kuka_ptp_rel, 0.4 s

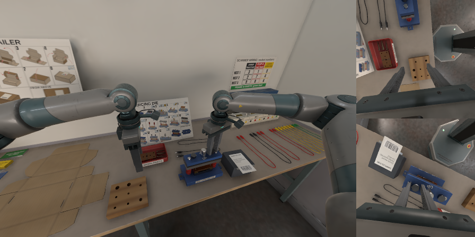R joints 105 55 -99 119 -81 89 -136, 519 -288 948, 0 0 -100, -32 95 0, 34. L joints 99 24 -83 114 102 -97 4, 498 51 998, 0 0 -100, -100 -5 0, 76. Torso joints 627. Base. Camera 144 -23 1377, 84 -20 -50, -24 -97 0

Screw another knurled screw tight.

R: PTP_REL {A1 1.06, A2 -0.16, A3 -1.36, A4 -0.06, A5 0.37, A6 -0.72, A7 20.66}
R: GRIP(0.5)
